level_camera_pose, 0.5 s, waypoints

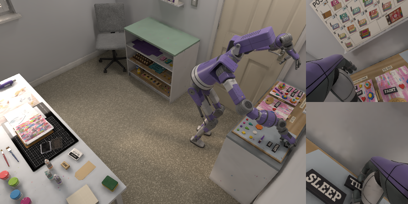R 1034 1428 930, 8 99 -6, 76 -10 -65, 13, tips 17 26 106, 18 66 107, 6 43 72, -10 40 64. L 1086 1041 1419, 0 100 0, -84 0 54, 96, tips 15 12 123, 21 -106 124, 4 -106 125, -13 -107 122. Base. Camera 1440, 1 72 70, 100 -1 0
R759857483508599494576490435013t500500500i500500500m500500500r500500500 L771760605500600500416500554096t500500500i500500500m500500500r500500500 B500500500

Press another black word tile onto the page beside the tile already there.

R759854483508599493576490435000t500507498i501493497m500500494r500500496
